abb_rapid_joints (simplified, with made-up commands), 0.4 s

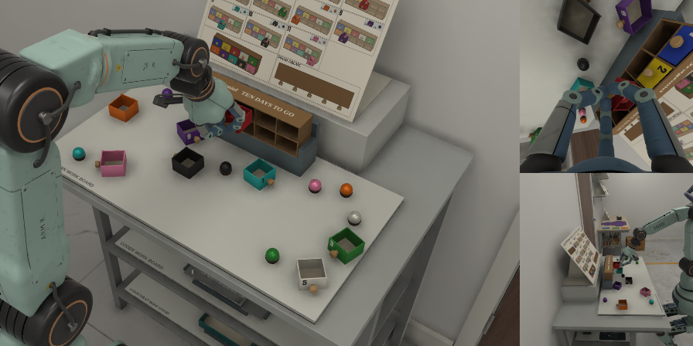R joints -8 -12 115 -6 37 7, 463 48 926, 44 3 -90, 89 6 44, 5, tips 0 -4 145, 12 5 146, -12 6 146. Torso joints 60. Base. Camera -250 -589 1732, 57 43 -70, 63 -78 3
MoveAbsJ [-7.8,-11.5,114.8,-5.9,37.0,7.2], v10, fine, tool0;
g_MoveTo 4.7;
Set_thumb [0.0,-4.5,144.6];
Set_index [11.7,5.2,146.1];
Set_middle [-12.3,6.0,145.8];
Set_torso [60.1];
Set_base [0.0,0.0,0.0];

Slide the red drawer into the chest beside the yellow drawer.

MoveAbsJ [-7.6,-6.1,108.3,-5.7,38.1,7.0], v100, fine, tool0;
g_MoveTo 0.0;
Set_thumb [0.0,-0.7,142.6];
Set_index [0.6,1.8,140.8];
Set_middle [-0.5,2.7,139.8];
Set_base [-0.1,0.0,0.0];
